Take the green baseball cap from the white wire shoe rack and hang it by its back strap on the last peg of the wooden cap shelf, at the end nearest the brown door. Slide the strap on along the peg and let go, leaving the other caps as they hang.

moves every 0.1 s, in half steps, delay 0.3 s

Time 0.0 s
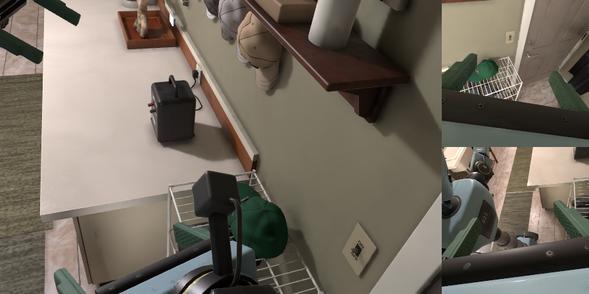C540 R483584305445552565580512558110e499612222 L441573393590542487482509402110e352607426

hold
R500502500 L500502500
R500510500e500510500 L500510500e500510500
R500520500e500520500 L500520500e500520500
R500528500e500530500 L500528500e499528498
R500536500e500536500 L500536500e499536498
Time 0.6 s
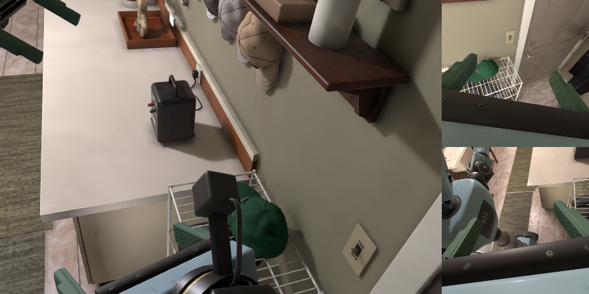C540 R483585305445552565580512558110e499613221 L441573393590542487482509402110e352608427

R500544500e500544500 L500544500e501544502
R500552500e501550497 L500552500e506554506
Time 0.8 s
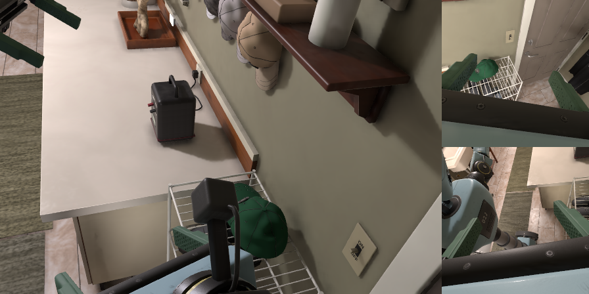C540 R483589305445552565580512558110e499616221 L441577393590542487482509402110e352611427

R500552500e501550497 L500554500e505554504
R500548500e500546500 L500548500e500548500
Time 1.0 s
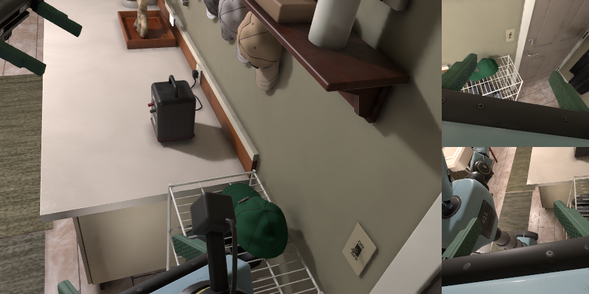C540 R483593305445552565580512558110e499620221 L441581393590542487481509402110e352616427

R500546500e500544500 L500544500e499544498
R500544500e500544500 L500544500e499542498
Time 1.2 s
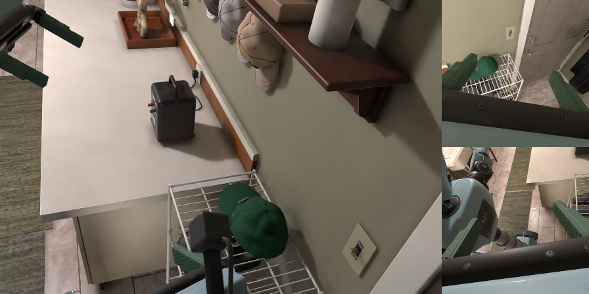C540 R483599305445552565580512558110e499626221 L441587393590542487482509402110e353622427

R500544500e500544500 L500544500e500544500
R500544500e500544500 L500544500e500544500
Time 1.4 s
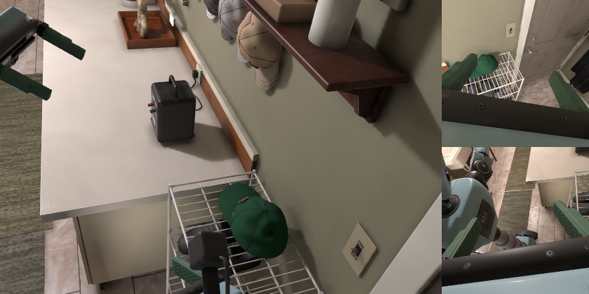C540 R483604305445552565580512558110e499631221 L441592393590542487482509402110e352626427

R500546500e500544500 L500546500e500544500
R500542500e501542502 L500542500e500542500
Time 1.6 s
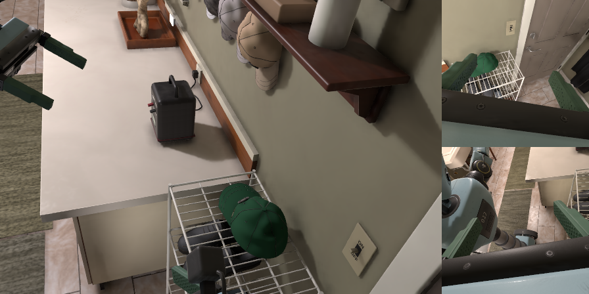C540 R483608305445552565580512558110e499636221 L441596393590542487482509402110e352631427

R500542500e500542500 L500542500e501542502
R500540500e500540500 L500542500e500540500
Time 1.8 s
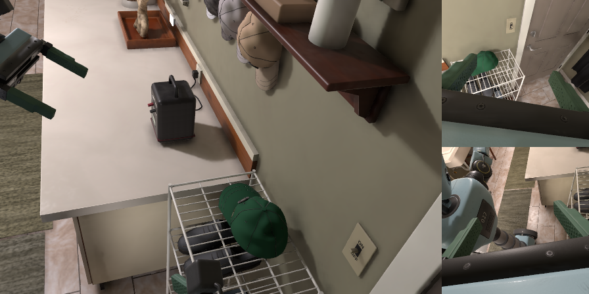C540 R483613305445552565580512558110e499640221 L441601393590542487482509402110e352636427

R500540500e500540500 L500540500e499538498
R500540500e500540500 L500540500e500538500
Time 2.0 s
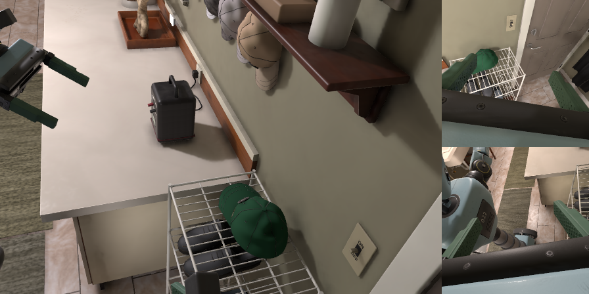C540 R483618305445552565580512558110e499645221 L441606393590542487482509402110e353641427

R500536500e501536502 L500536500e500536500
R500534500e500534500 L500534500e499534498
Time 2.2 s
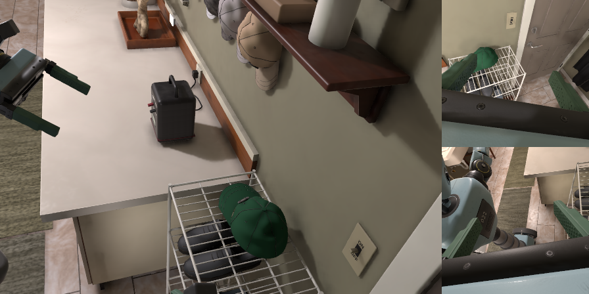C540 R483623305445552565580512558110e499649221 L441611393590542487482509402110e352645427

R500536500e500536500 L500536500e499536498
R500538500e500538500 L500538500e500538500
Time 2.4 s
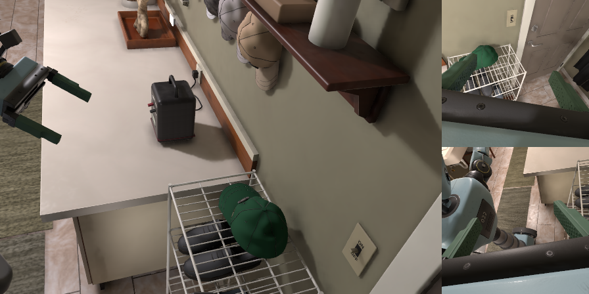C540 R483626305445552565580512558110e499653221 L441614393590542487482509402110e352649427

R500538500e500538500 L500538500e500538500
R500540500e500540500 L500538500e500538500
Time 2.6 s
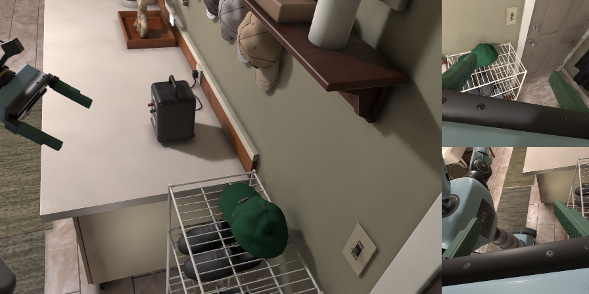C540 R483630305445552565580512558110e499657221 L441618393590542487482509402110e352653427

R500538500e500540500 L500538500e500538500
R500536500e500536500 L500538500e500538500
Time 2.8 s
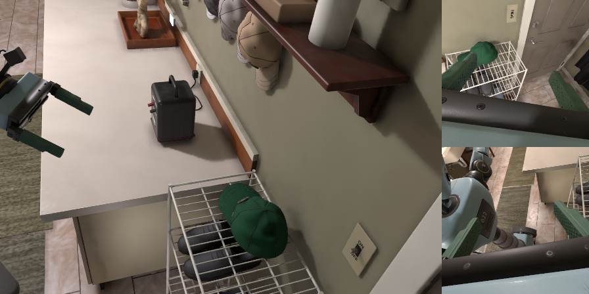C540 R483633305445552565580512558110e499661221 L441622393590542487482509402110e352657427

R500536500e500536500 L500538500e500538500
R500534500e499536503 L500534500e499534498
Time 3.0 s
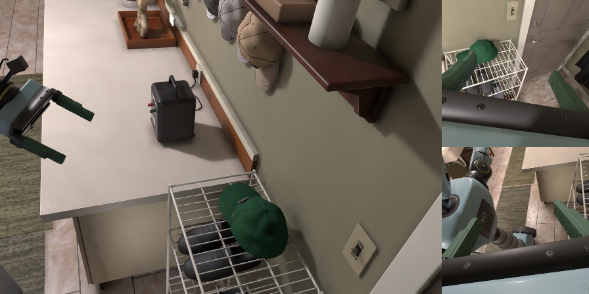C540 R483638305445552565580512558110e499666221 L441626393590542487482509402110e352661427

R500528500e499532505 L500528500e495526491
R500518500e500522504 L500518500e496516493
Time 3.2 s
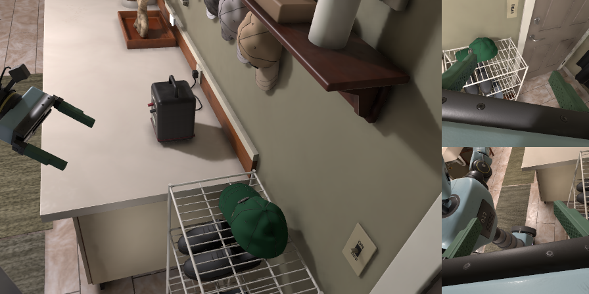C540 R483642305445552565580512558110e499669221 L441630393590542487482509402110e352665427

R500508500
L500502500
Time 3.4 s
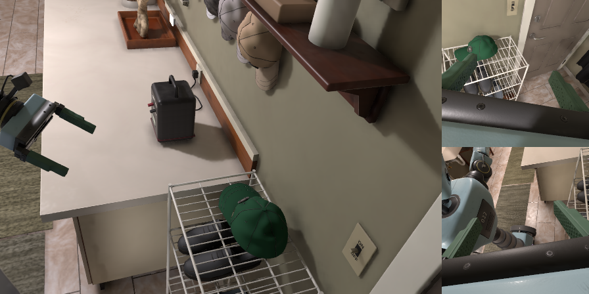C540 R483646305445552565580512558110e499673221 L441634393590542487481509402110e352668427

hold
hold
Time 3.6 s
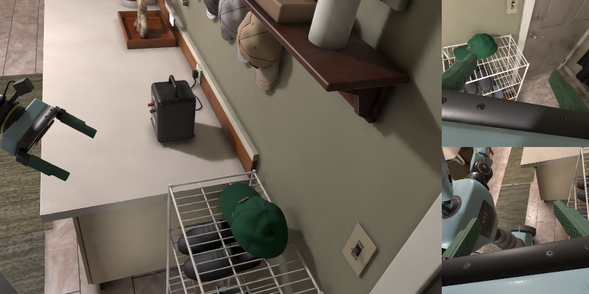C540 R483647305445552565580512558110e499674222 L441635393590542487482509402110e352669426

hold
L514518508500498500500
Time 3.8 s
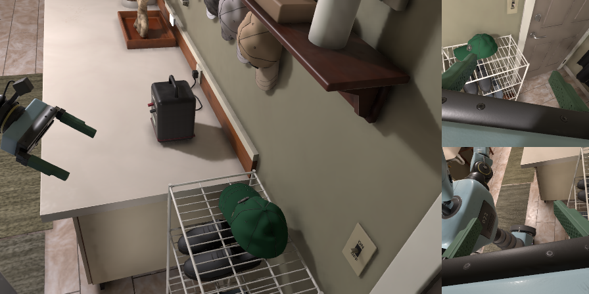C540 R483647305445552565580512558110e499674222 L441635393590542487482509402110e352669426

L530538519497496499500
L547556532495496499500
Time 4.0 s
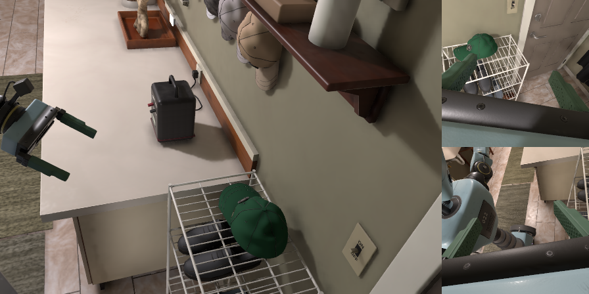C540 R483647305445552565580512558110e499674222 L441635393590542487482509402110e352669426

L560566541492498495500
L565572545491500493500
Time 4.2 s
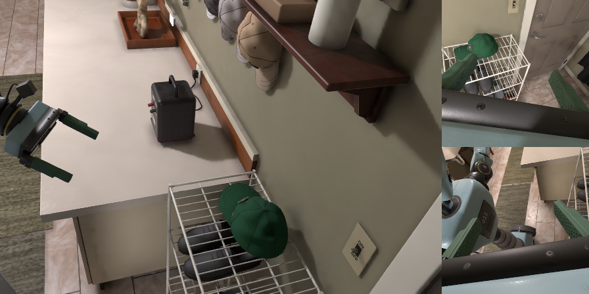C540 R483647305445552565580512558110e499674222 L444639395590541488483509402110e354672428

L563570546491500493500
L564570548491500493500e562604514
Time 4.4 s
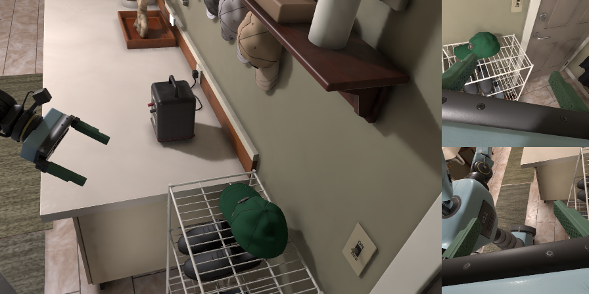C540 R483647305445552565580512558110e499674222 L451646400591540488484506401110e359680432

L563568546491500493500
L563568546492498498500
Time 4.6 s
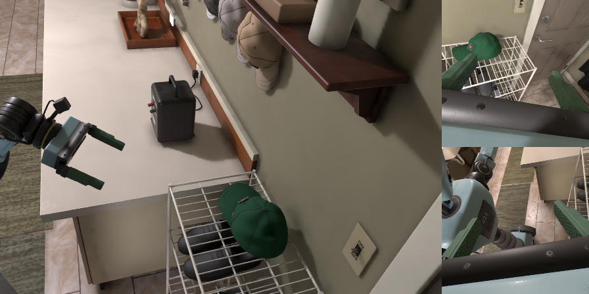C540 R483647305445552565580512558110e499674222 L458653405592537486484503401110e367692435

L567566546493494500500
L572564546493492504500
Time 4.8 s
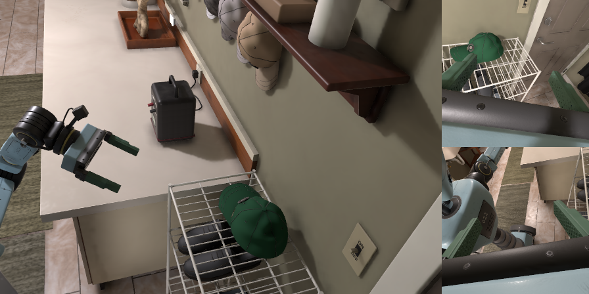C540 R483647305445552565580512558110e499674222 L466663411593534485484499401110e372702435

L576562548495490508500e515498502
L577554550497484511500e535492504
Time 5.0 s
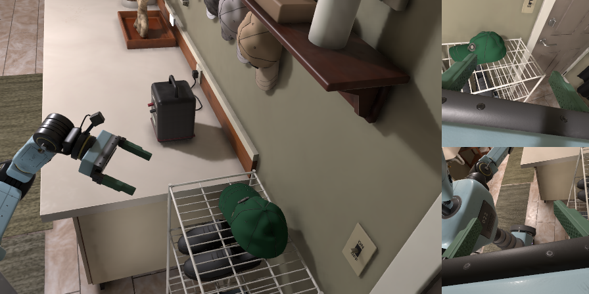C540 R483647305445552565580512558110e499674222 L474670416593534486486496401110e375707435

L580548548498480515500e563498504
L585538549500476519500e595506499
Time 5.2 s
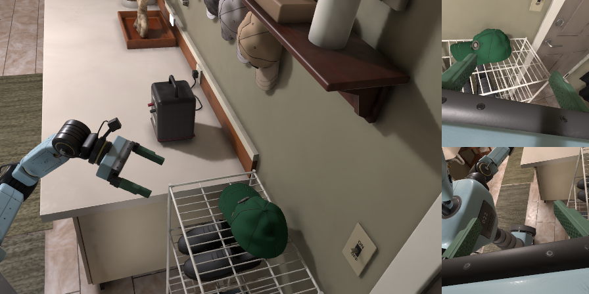C540 R483647305445552565580512558110e499674222 L482677421592537489490494401110e376707435

L589530551499470522500e614504492
L592524552500464523500
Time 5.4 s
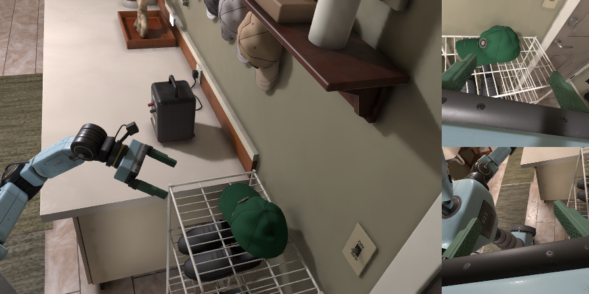C540 R483647305445552565580512558110e499674222 L491682426590543495498493400110e383707436

L593522554502460522500
L592522552501456521500
